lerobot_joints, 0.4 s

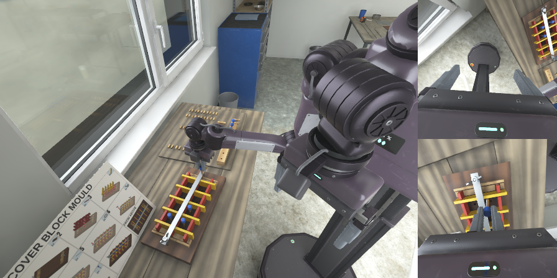R joints -4 3 38 103 20 -102 93, 329 -490 158, -1 0 -100, -49 87 0, 14. L joints 159 4 -126 110 -34 55 -158, 376 -24 520, 0 0 -100, 0 -100 0, 110. Torso joints 896. Base. Camera 602 56 854, -38 -64 -66, -84 55 -5
{"right_j1.pos": -4.0, "right_j2.pos": 2.7, "right_j3.pos": 38.4, "right_j4.pos": 102.7, "right_j5.pos": 20.2, "right_j6.pos": -102.1, "right_j7.pos": 92.7, "right_grip.pos": 13, "left_j1.pos": 158.9, "left_j2.pos": 3.5, "left_j3.pos": -126.0, "left_j4.pos": 110.2, "left_j5.pos": -34.4, "left_j6.pos": 54.8, "left_j7.pos": -157.5, "left_grip.pos": 100, "t1.pos": 895.6, "forward.pos": 0.0, "left.pos": 0.0, "turn_left.pos": 0.0}

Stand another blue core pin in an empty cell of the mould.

{"right_j1.pos": 6.9, "right_j2.pos": 8.7, "right_j3.pos": 26.0, "right_j4.pos": 90.9, "right_j5.pos": 22.5, "right_j6.pos": -101.7, "right_j7.pos": 101.8, "right_grip.pos": 0, "left_j1.pos": 159.0, "left_j2.pos": 3.7, "left_j3.pos": -126.0, "left_j4.pos": 110.3, "left_j5.pos": -34.4, "left_j6.pos": 54.8, "left_j7.pos": -157.5, "left_grip.pos": 100, "t1.pos": 895.6, "forward.pos": 0.0, "left.pos": 0.0, "turn_left.pos": 0.0}
